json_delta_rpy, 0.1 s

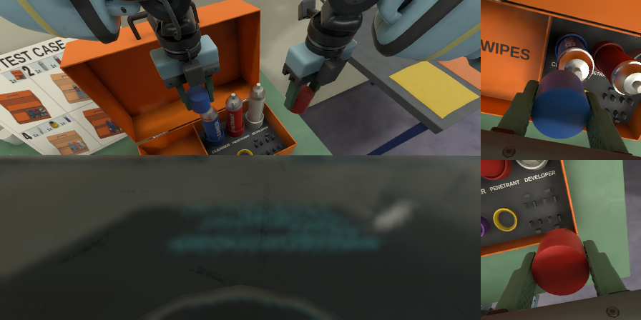R 410 -138 236, 1 0 -100, 46 -89 1, 49. L 418 101 223, 0 1 -100, 46 -89 -1, 48. Base. Head 0 66. Camera 126 0 521, 41 0 -91, 0 -100 0

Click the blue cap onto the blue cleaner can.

{"right": {"grip": 0.41}, "left": {"position": {"x": 6.4, "y": -1.9, "z": -4.8}, "grip": 0.41}}
